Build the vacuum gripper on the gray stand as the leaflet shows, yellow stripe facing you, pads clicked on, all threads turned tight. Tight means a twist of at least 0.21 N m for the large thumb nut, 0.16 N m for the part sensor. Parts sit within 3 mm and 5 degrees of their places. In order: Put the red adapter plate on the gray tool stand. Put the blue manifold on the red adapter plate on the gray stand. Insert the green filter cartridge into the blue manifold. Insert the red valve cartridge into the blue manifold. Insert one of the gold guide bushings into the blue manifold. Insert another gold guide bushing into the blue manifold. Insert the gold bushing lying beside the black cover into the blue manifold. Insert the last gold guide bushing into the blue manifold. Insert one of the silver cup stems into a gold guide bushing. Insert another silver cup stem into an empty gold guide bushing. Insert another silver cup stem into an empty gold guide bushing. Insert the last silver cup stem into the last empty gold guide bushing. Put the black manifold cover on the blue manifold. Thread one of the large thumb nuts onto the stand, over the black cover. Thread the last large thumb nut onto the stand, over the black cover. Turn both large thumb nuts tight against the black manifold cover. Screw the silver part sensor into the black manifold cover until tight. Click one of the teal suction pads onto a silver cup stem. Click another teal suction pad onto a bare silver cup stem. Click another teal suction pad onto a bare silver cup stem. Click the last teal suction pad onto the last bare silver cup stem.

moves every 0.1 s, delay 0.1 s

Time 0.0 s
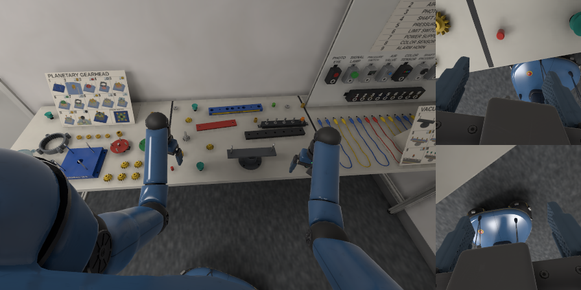C552 R588681355500600500595500468094e568635278 L445681372500600500595500468094e449646296

hold
R500497500 L500497500
R500490500e500491500 L500490500e500491500
R500482500e500482500 L500482500e500482500
R500477499e500478500 L500477499e500478500
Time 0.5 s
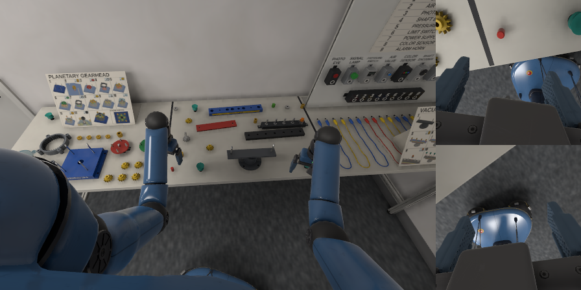C552 R588681355500600500595500468094e568635278 L445681373500600500595500468094e449646296

R499476499e500479500 L500476499e500479500
R500478499e500480500 L500478499e500480500
R500484500e500481500 L500484500e500481499
R500492500e500487499 L500492500e500487498
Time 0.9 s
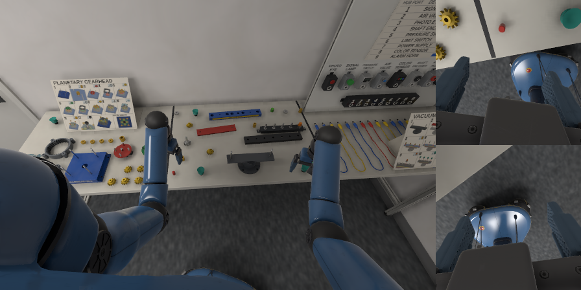C552 R588681355500600500595500468094e568635279 L445681373500600500595500468094e449646297

hold
hold
hold
hold
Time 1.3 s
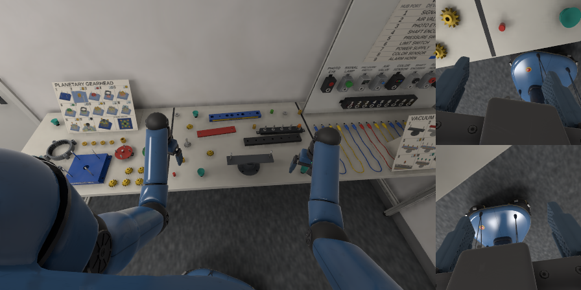C552 R588682355500600500595500468094e568635278 L445681372500600500595500468094e449646296

hold
B501499502
B504496507
B507492513
B510489518
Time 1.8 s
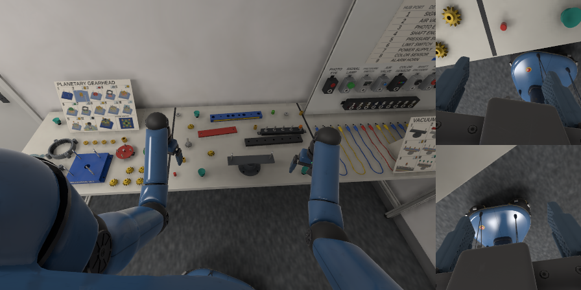C551 R589681355500600500595500468094e568635279 L445681373500600500595500468094e450646297

B513486523
B516483529
B519480535
B521477539
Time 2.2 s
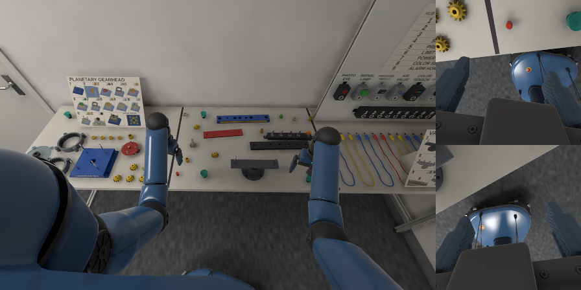C552 R588681355500600500595500468094e568635279 L445681373500600500595500468094e449646296

B524475543
B526473548
B528471552
B530469554
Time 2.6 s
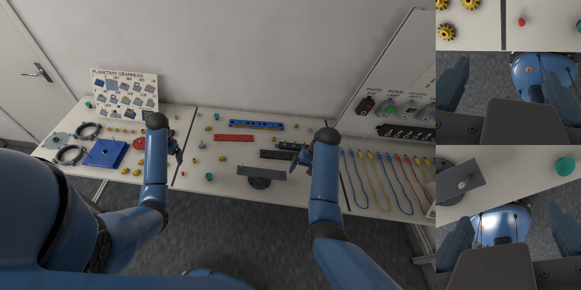C552 R588681355500600500595500468094e568635279 L445681373500600500595500468094e449646296

B532467557
B534465560
B535465562
B536465564
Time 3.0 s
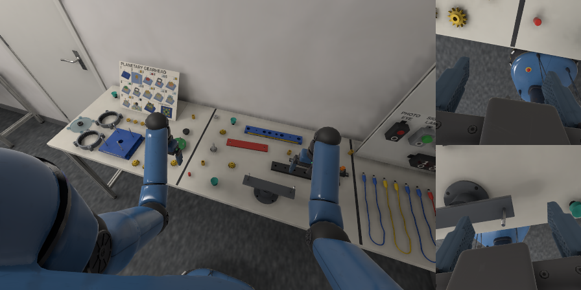C551 R588681355500600500595500468094e567635279 L445681373500600500595500468094e449646297

B536464565
B536463565
B536463564
B536464564
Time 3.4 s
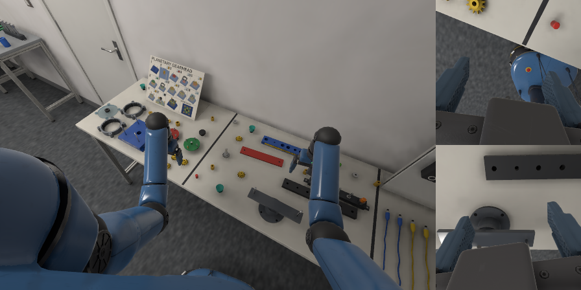C552 R588681355500600500595500468094e568635278 L445681372500600500595500468094e449646296

B535464563
B534465562
B533466560
B532468557
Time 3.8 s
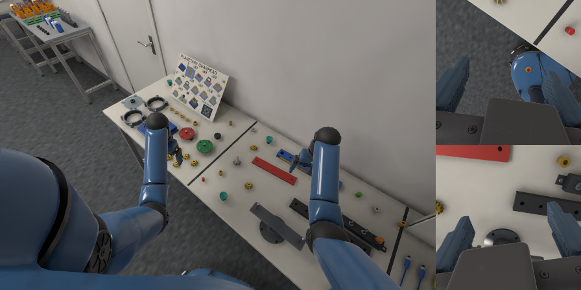C552 R588682355500600500595500468094e567635279 L444681373500600500595500468094e448646296

B530469554
B528471550
B525473546
B523476542
